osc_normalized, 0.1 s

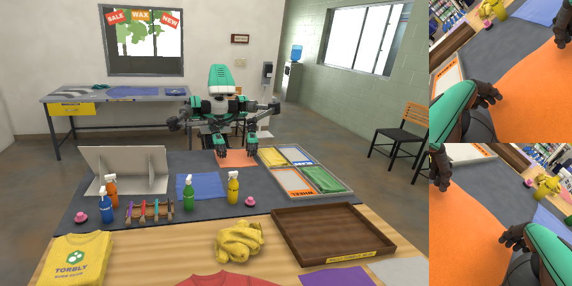R 621 -85 47, 4 7 -100, 99 16 5, 79, tips 15 -1 124, 21 94 125, 4 94 125, -13 94 122, -27 93 108. L 625 102 46, 2 -7 -100, -99 15 -3, 79, tips 15 1 124, 21 -94 126, 4 -94 125, -13 -94 122, -28 -96 107. Base. Camera 2096 -459 806, -89 19 -41, 20 98 4

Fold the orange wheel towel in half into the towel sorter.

[0.001, 0.000, -0.026, 0.000, 0.000, 0.000, -0.66, 0.000, 0.000, 0.000, 0.000, 0.000, 0.000, 0.000, 0.000, 0.000, 0.000, 0.000, 0.000, 0.000, 0.000, 0.000, 0.001, -0.001, -0.026, 0.000, 0.000, 0.000, -0.66, 0.000, 0.000, 0.000, 0.000, 0.000, 0.000, 0.000, 0.000, 0.000, 0.000, 0.000, 0.000, 0.000, 0.000, 0.000, 0.000, 0.000, 0.000]
